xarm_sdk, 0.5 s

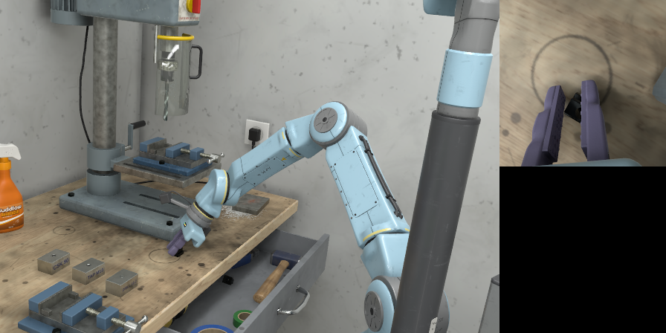R 667 68 20, 28 54 -80, 89 -45 1, 17. Base. Camera -382 773 642, 71 -63 -30, -64 -76 9
arm.set_servo_cartesian([667.2, 68.4, 19.9, 179.3, -37.1, 63.9])
arm.set_gripper_position(197)
base.move(0.0, 0.0, 0.0)

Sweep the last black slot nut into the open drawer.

arm.set_servo_cartesian([642.8, -21.2, 18.9, 179.4, -35.8, 89.4])
arm.set_gripper_position(195)
base.move(-0.2, -0.1, 0.0)
